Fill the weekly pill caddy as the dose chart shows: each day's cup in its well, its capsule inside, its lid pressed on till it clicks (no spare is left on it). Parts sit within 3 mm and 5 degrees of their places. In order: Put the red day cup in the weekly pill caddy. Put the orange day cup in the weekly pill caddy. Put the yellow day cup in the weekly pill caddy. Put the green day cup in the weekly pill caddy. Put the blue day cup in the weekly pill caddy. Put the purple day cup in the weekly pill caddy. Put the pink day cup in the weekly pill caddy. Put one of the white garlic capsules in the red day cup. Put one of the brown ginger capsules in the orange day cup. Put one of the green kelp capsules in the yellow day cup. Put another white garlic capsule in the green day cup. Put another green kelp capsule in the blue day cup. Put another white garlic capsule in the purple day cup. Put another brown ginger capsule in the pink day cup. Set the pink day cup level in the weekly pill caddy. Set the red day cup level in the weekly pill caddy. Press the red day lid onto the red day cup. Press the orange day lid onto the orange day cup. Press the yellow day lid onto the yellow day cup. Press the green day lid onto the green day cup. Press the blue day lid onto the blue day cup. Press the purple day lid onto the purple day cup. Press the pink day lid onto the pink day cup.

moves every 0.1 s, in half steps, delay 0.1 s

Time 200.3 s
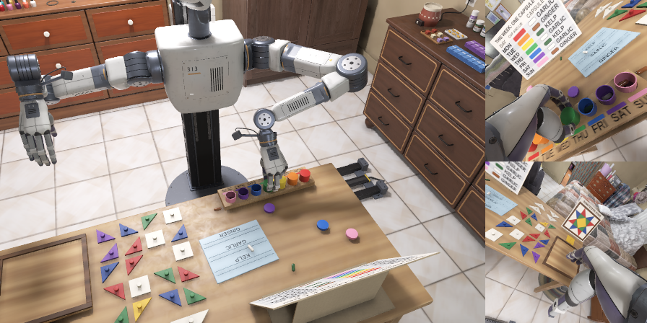C546 R366689450500600500526500403096t515488623i521606624m504606625r487607622l472604602e330695527 L524746466500600499467501594029t515475624i524431625m506430625r490457556l478458551e591669516

hold
hold
L501508502t502488498i499506499m500505499
L501502502t500499500i500500501m500501500
L501500502t500502500i500498500m500498500
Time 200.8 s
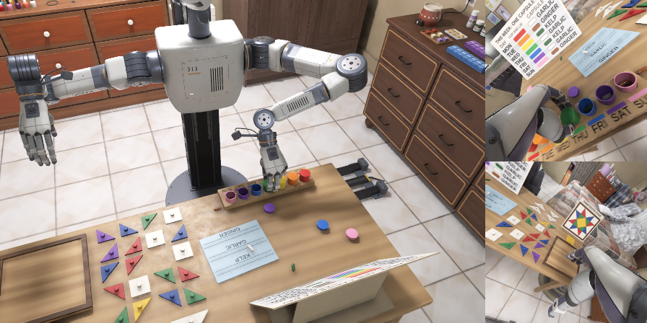C546 R366689450500600500526500403096t515488623i521606624m504606625r487607622l472604602e330695527 L524746466500600499467501594030t515475624i524430625m506430625r490457556l478458551e590669516

L501496502t500504500i500496500m500496500
L502478499t500508500i500493499m500492500r500501502l500501501e500480504
L508456494t500508500i500493499m500493500r500500504l501502505e502468512
L527448474t500505500i500496500m500497500r500501504l500501503
